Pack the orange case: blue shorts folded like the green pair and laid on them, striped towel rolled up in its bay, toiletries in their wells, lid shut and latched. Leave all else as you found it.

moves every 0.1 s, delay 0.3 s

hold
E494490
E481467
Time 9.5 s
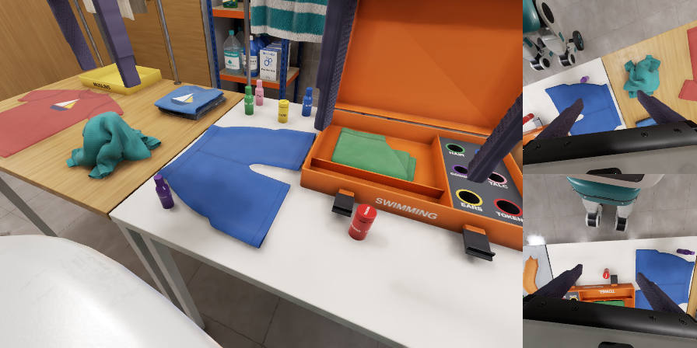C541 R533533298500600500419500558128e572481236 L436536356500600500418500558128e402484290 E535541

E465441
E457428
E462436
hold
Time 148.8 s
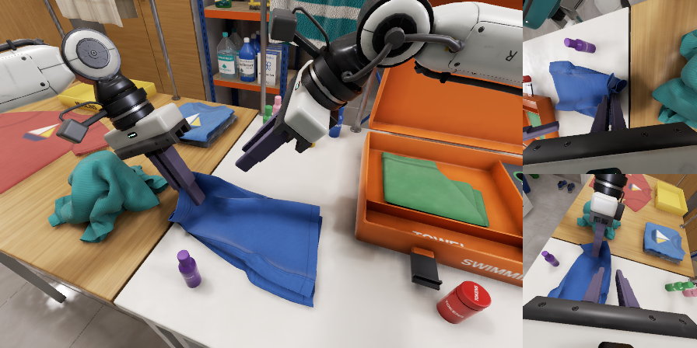C542 R495564332443579522524491597028e603522293 L471586326540590485412543521005e394531280 E495542

R533483492499501494500 L511481497498500498500
R534484491499501495500 L513479497497500498500
R535485490500501495500 L514477496497500498500
R535485490500501494500 L515476496497500499500
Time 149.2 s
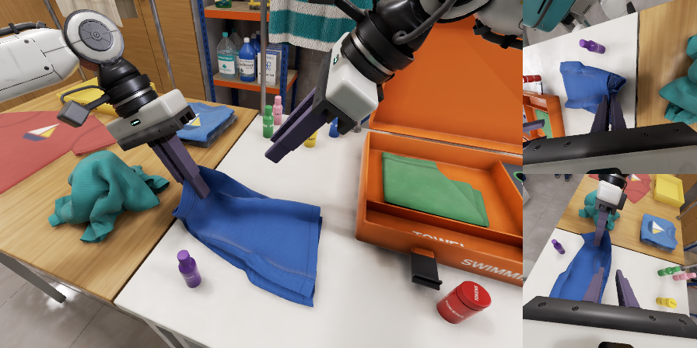C542 R508557329450584523525489596028e609518288 L474580325541589481413545519005e397529282 E495542

R535486490499501494500e514494483 L515476496497500498500e511487505
R535489489499500494500e514495482 L516478496497500498500
R534491489499501494500 L515479495498500498500
R532493489501501494500 L514480495498500498500
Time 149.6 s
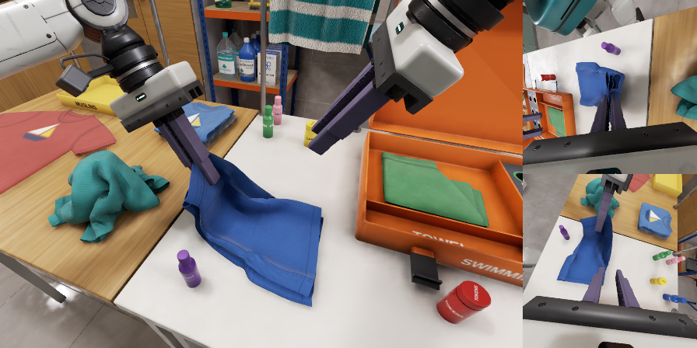C542 R524550324457587523526487596028e616517281 L481569323543587477414548517005e401526284 E495542

R531494489503501493500 L513481495497500497500
R532495490504502492500 L514483494496500497500
R532495490504502491500 L514483494496500497500
R531496488504502491500 L514483494497501497500
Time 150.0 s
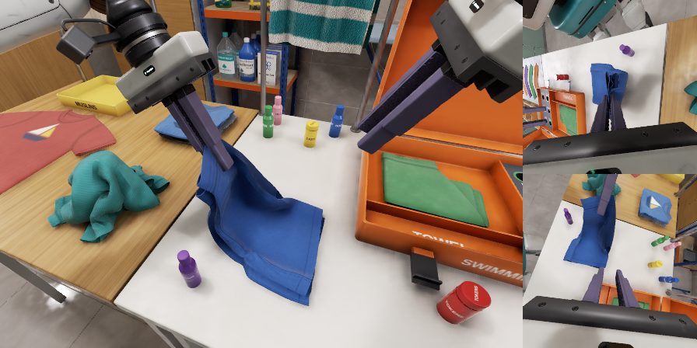C542 R539546319465590525526484595028e623516273 L487560321546585474415551515005e406521286 E495542

R531496487505502492500 L515483494497500497500
R531496487505501492500 L516483493496500497500
R531496487504501492500 L516483493496500497500
R530497486504502491500 L515484493496500498500
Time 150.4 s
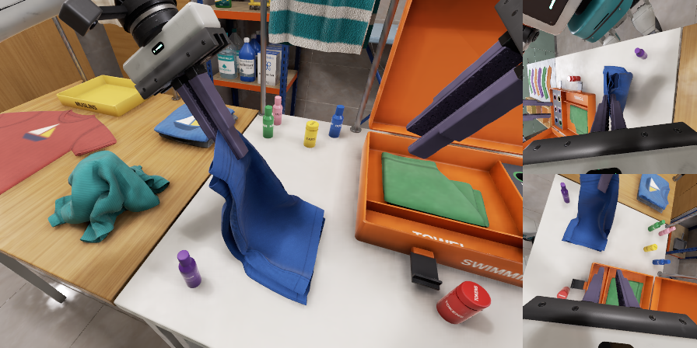C542 R551544315476592531526475593028e627517265 L493554319549582469417554513005e410520288 E495542

R530497485505502491500 L516484493497500497500e510492502
R530498485505502492500 L517484493497500497500
R529498485504502492500 L517483492496500497500
R522499488503501494500 L513487494497500497500
